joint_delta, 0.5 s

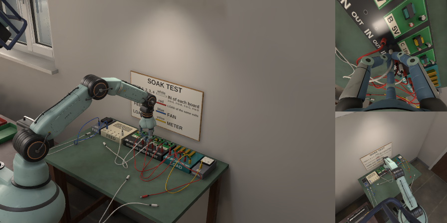R joints 12 47 67 2 57 47, 603 -138 85, 2 -1 -100, 50 -87 1, 1, tips 0 -8 146, 9 4 148, -7 2 146. Torso joints 262. Base. Camera -757 -1201 1131, 74 51 -45, 58 -81 3

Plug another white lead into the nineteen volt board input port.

R500510498500495500499t500507497i491496496m510501497
